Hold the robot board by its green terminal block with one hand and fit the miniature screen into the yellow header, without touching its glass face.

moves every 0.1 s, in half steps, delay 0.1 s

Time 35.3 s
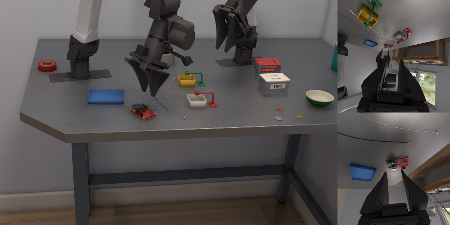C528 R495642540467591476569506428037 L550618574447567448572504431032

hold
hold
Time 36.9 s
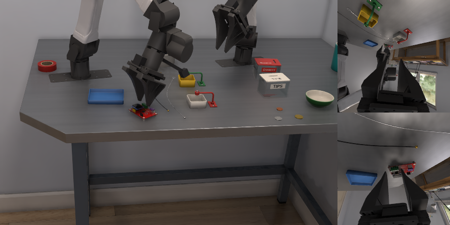C528 R492649540463589475568508427037 L549618574447567448572504431032

hold
R500504496
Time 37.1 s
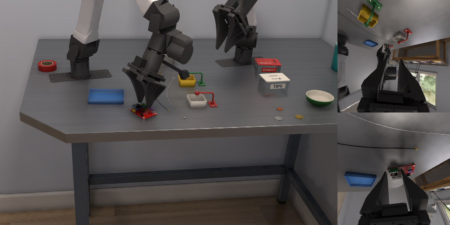C528 R493650540463589474568507427037 L549618574447567448572504431032

hold
hold
hold
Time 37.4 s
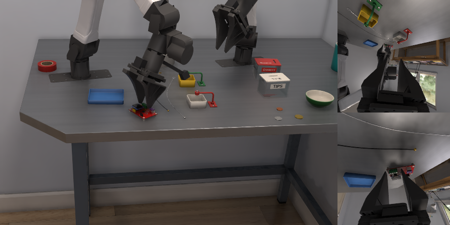C528 R493651539463589474568506427037 L549618574447567448572504431032

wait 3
R498502496498498502493
hold
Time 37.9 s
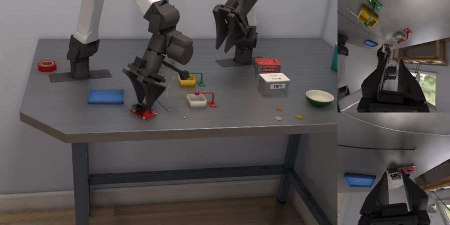C528 R493651539463589474568507427037 L549618574447567448572504431032

hold
R498502496500498502493
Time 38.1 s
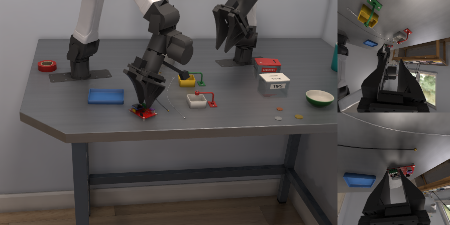C528 R493651539463589474568506427030 L549618574447567448572504431032

hold
R500502496500500500493
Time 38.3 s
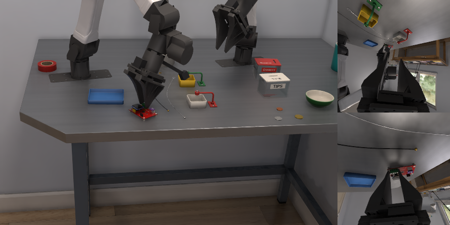C528 R493651539463589474568507427023 L549618574447567448572504431032

hold
R500502498500500500493
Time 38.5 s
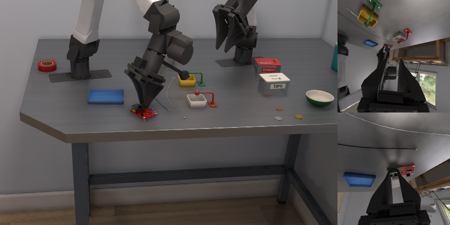C528 R493651539463589474568507427020 L549618574447567448572504431032

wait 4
R492484498500496500500
R480468497498490500500
